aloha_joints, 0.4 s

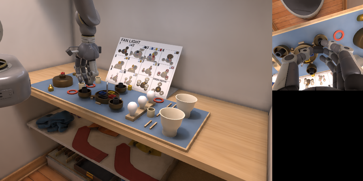R joints -8 27 21 123 -22 36 -65, 453 209 117, 0 5 -100, -5 100 5, 29, tips 0 -25 175, 30 18 176, 0 27 179, -30 18 176. Torso joints 791. Base. Camera 77 -646 440, 57 73 -38, 80 -60 6
[-0.141, 0.471, 0.360, 2.151, -0.378, 0.622, -1.132, 0.19, 0.000, -0.025, 0.175, 0.030, 0.018, 0.176, 0.000, 0.027, 0.179, -0.030, 0.018, 0.176, 0.791, 0.000, 0.000, 0.000]

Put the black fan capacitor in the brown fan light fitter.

[0.060, 0.580, 0.396, 2.093, -0.472, 0.610, -1.520, 0.09, 0.000, -0.020, 0.174, 0.030, 0.019, 0.177, 0.000, 0.017, 0.176, -0.030, 0.019, 0.177, 0.791, 0.000, 0.000, 0.000]
